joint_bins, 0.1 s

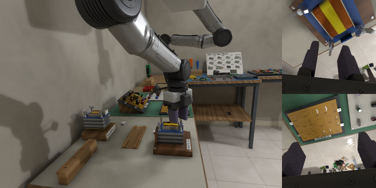R joints -42 9 1 139 7 -97 6, 143 -260 253, 0 0 -100, 1 -100 0, 94. L joints 20 54 -121 119 -6 -63 -109, 8 264 130, -1 0 -100, -64 -77 0, 36. Torso joints 656. Base. Camera -59 857 379, 32 -92 -25, -95 -31 -7

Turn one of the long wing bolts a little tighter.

128 128 128 128 128 128 128 255 123 130 138 128 131 127 148 97 128 128 128 128
